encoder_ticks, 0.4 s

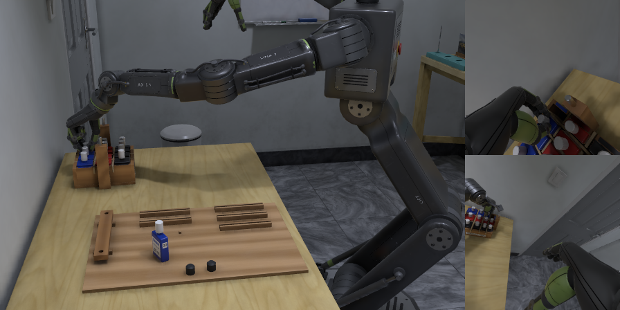R joints 116 10 -80 100 -99 100 -92, 424 52 386, 0 0 -100, 100 0 0, 96, tips 15 -12 123, 21 106 124, 4 106 125, -13 107 122, -28 104 102. L joints 71 31 -64 36 59 -49 16, 713 379 83, 2 -2 -100, -98 -18 -2, 7, tips 16 -36 124, 24 -57 125, 7 -59 125, -10 -43 56, -22 -42 51. Torso joints 428. Base. Camera -165 1526 611, 33 -87 -37, -93 -36 0
3369,2158,1140,3186,917,3185,1007,96,15,-12,123,21,106,124,4,106,125,-13,107,122,-28,104,102,2861,2405,1317,2460,2722,1491,2235,7,16,-36,124,24,-57,125,7,-59,125,-10,-43,56,-22,-42,51,428,0,0,2048

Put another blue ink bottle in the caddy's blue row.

3368,2158,1139,3184,917,3185,1006,96,15,-12,123,21,106,124,4,106,125,-13,107,122,-28,104,102,2860,2402,1317,2453,2723,1494,2231,9,16,-33,124,24,-59,125,7,-61,125,-10,-42,56,-21,-41,51,428,0,0,2048
